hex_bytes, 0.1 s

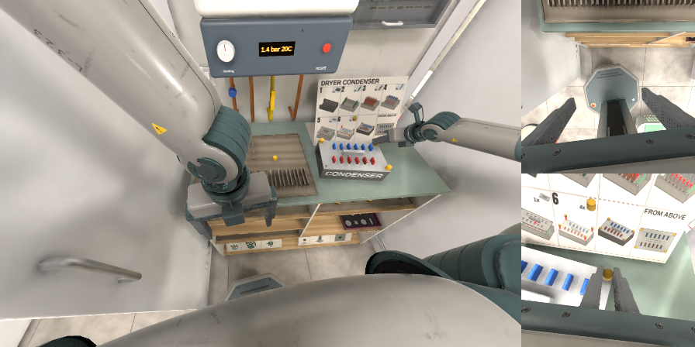R 527 538 591, -5 78 62, 100 0 8, 19. L -51 401 148, 0 100 0, 97 0 22, 128. Camera 633, 0 80 60, 100 0 0

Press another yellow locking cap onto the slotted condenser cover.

8028037F7800800801FFF7FF801800800800801000
